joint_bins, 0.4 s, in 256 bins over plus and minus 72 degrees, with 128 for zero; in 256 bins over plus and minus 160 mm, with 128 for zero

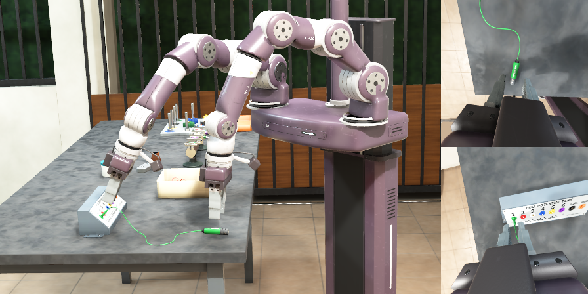R joints -10 68 -2 64 -32 39 77, 656 -162 96, 30 -29 -91, -69 -72 0, 19. L joints -16 40 26 87 8 23 -43, 476 56 63, 6 -7 -100, -79 -61 0, 39. Torso joints 733. Base. Camera 1575 1439 644, -61 -76 -23, -77 64 -4

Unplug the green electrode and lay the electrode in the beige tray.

130 138 128 119 128 127 127 51 128 137 130 122 129 123 127 105 128 128 128 128
